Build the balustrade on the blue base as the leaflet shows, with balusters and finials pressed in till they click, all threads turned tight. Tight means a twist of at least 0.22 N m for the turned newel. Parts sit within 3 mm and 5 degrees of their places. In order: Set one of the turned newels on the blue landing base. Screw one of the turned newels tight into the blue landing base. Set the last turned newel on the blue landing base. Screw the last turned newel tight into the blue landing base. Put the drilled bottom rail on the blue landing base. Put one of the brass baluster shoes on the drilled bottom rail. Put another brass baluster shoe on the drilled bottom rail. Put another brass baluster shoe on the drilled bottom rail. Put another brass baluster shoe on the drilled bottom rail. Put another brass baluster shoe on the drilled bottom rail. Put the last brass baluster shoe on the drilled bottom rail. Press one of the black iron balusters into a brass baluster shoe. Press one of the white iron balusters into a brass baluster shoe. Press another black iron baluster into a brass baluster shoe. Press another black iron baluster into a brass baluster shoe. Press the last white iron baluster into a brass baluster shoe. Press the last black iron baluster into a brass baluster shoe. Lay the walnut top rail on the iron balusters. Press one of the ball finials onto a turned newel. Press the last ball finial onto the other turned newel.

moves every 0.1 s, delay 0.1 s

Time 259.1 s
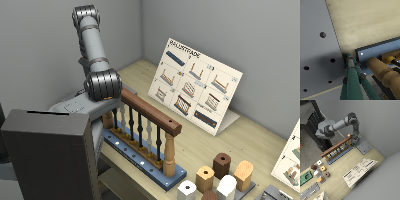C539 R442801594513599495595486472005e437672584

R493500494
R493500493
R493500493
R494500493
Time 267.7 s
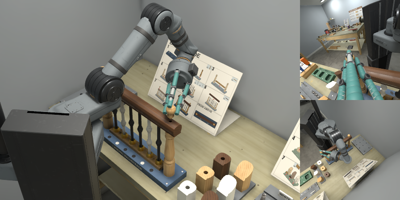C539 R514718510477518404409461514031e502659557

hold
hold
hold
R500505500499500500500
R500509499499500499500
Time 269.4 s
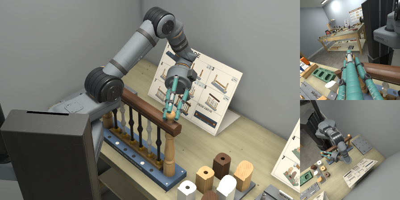C539 R514724509477517404409462515031e505664560

hold
hold
hold
R501500500499500500510
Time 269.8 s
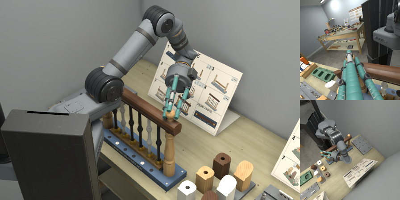C539 R513723509477518404409462515031e504662559

R500500500499500500508
hold
hold
hold
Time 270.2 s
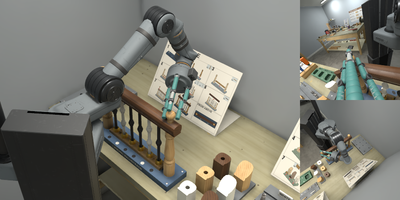C539 R514723509477517404409462515039e504663559

hold
R503495509
R505488518502499499500
R504483520513499497500e485474489
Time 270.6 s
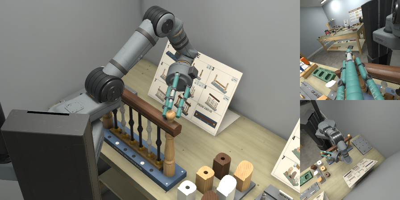C539 R514721512477518404409462515039e504663560

R503480516525500495500
R502481506534501493500
R500483500538501491500
R499484499539501491500
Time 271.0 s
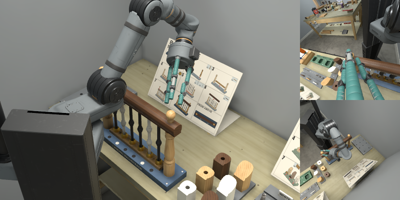C539 R516713518481556419405468500039e493646548

R500483501539500491500
R501482501539501491500
R501482501537501492525
R501482501533501493500
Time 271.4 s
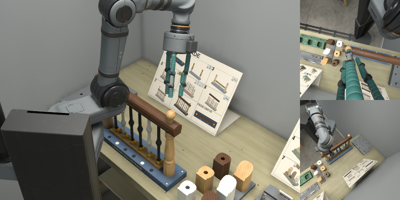C539 R515706518492593465402486486039e473631520

R501483502528500494500
R500485502518500496500
R500487501508500498500
R500493502
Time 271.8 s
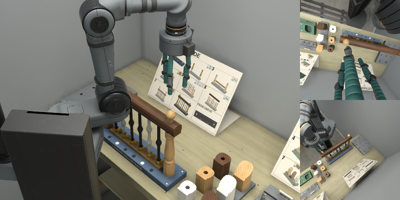C539 R516698518501600500401501483064e459631504

hold
R500501500500500500500
hold
hold
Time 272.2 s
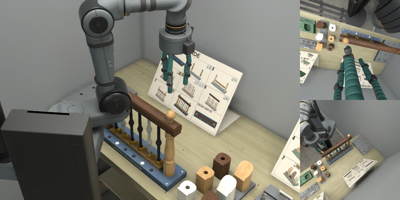C539 R516698518501600500401501483064e459631504

hold
hold
hold
hold
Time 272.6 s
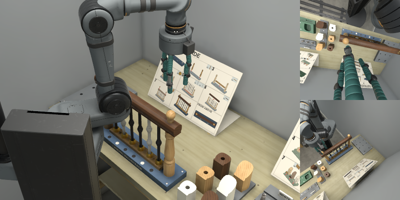C539 R516698518501600500401501483064e459631504

hold
hold
hold
hold
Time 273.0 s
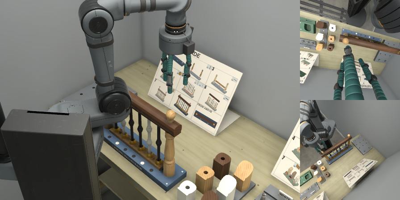C539 R516698518501600500401501483064e459631504

hold
hold
hold
hold
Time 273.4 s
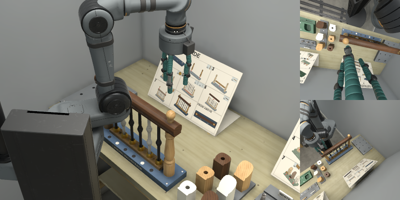C539 R516698518501600500401501483064e459631504

done
